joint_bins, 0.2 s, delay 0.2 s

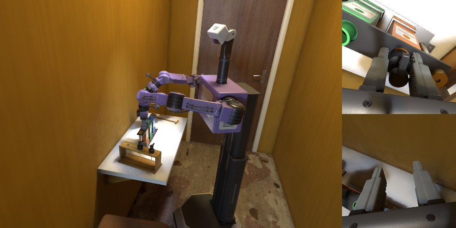R joints 146 108 39 137 42 66 11, 492 -328 280, 77 16 -61, 20 -98 -1, 40. L joints 99 -11 68 63 84 88 -140, 486 -129 145, 0 0 -100, 7 100 0, 32. Torso joints 811. Base. Camera 582 1222 879, -18 -89 -43, -98 17 5

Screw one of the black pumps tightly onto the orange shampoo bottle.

128 129 129 128 128 129 127 109 128 129 128 130 128 126 106 0 128 128 128 128
